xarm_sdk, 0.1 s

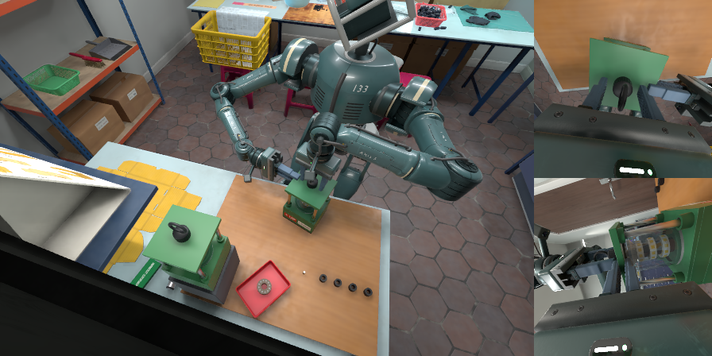R 416 34 194, -4 100 0, 0 0 -100, 9. L 412 91 221, 0 1 -100, 2 -100 -1, 54. Base. Camera 823 243 816, -46 -37 -81, -61 79 -1
right.set_servo_cartesian([415.9, 34.2, 194.3, -89.7, -0.2, 2.1])
right.set_gripper_position(71)
left.set_servo_cartesian([412.4, 90.9, 220.8, -179.7, 0.1, 1.1])
left.set_gripper_position(417)
base.move(0.0, 0.0, 0.0)

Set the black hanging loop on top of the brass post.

right.set_servo_cartesian([415.9, 34.2, 193.7, -89.9, -0.3, 2.1])
right.set_gripper_position(0)
left.set_servo_cartesian([412.5, 90.9, 237.4, -179.7, 0.0, 1.3])
left.set_gripper_position(441)
base.move(-0.1, 0.1, 0.0)
